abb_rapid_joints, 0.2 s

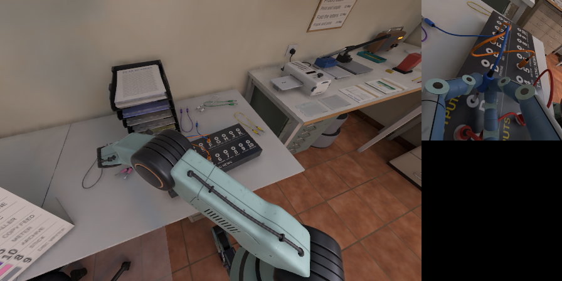R joints -43 55 65 -54 103 -125, 463 215 844, 10 -90 -42, -99 -10 -4, 6, tips 0 -23 145, 4 1 145, -6 2 146. Torso joints 150. Base. Camera 53 184 1394, 58 -21 -79, -34 -94 0
MoveAbsJ [-43.0,54.8,64.5,-53.6,103.0,-125.2], vmax, fine, tool0;
g_MoveTo 6.1;
Set_thumb [0.0,-22.5,145.3];
Set_index [3.8,1.2,145.3];
Set_middle [-6.5,1.7,146.4];
Set_torso [150.0];
Set_base [0.0,0.0,0.0];

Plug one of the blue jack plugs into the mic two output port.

MoveAbsJ [-42.9,55.1,64.5,-53.6,102.8,-125.0], vmax, fine, tool0;
g_MoveTo 15.5;
Set_thumb [0.0,-5.5,138.3];
Set_index [-18.2,-10.8,128.3];
Set_middle [18.5,-11.3,127.4];
Set_base [0.0,0.1,0.0];
